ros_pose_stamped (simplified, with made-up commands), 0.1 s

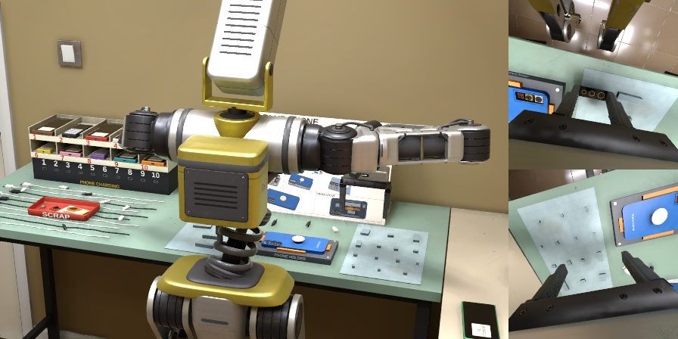R 324 -264 122, 0 0 -100, 4 100 0, 100. L 240 71 32, 0 0 -100, 4 100 0, 49. Base. Camera -1453 -405 871, 91 22 -34, 24 -97 1
right_pose: {position: {x: 0.3243, y: -0.2644, z: 0.1219}, orientation: {x: -0.020, y: -1.000, z: -0.002, w: 0.000}}
right_gripper: {position: 0.1000}
left_pose: {position: {x: 0.2400, y: 0.0705, z: 0.0319}, orientation: {x: -0.021, y: -1.000, z: 0.001, w: 0.000}}
left_gripper: {position: 0.0491}
base: {forward: 0.0000, left: 0.0000, turn_left: 0.000}

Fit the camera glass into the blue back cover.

right_pose: {position: {x: 0.3243, y: -0.2645, z: 0.1219}, orientation: {x: -0.020, y: -1.000, z: -0.002, w: 0.000}}
left_pose: {position: {x: 0.2456, y: 0.0489, z: 0.0599}, orientation: {x: -0.021, y: -1.000, z: 0.000, w: 0.000}}
left_gripper: {position: 0.0453}
base: {forward: -0.0001, left: 0.0000, turn_left: 0.000}
